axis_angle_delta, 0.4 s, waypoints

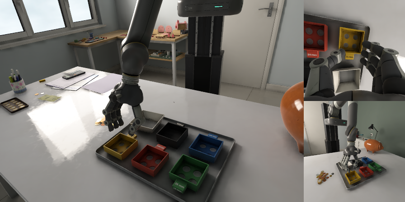R 662 -166 842, 23 -19 -95, -13 -98 16, 47, tips 0 -40 176, 30 31 178, 0 31 178, -30 31 178. Base. Camera 1156 200 1269, -79 -38 -48, -39 92 -8

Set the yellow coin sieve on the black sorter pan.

position: 2.8 -4.2 -1.9; rotation: -0.56 0.33 -0.76 7.6; gripper: 2.4; thumb: 0.0 1.3 0.0; index: 0.0 -0.9 0.0; middle: 0.0 -0.9 0.0; ring: 0.0 -0.9 0.0
base: 0.0 0.0 0.0
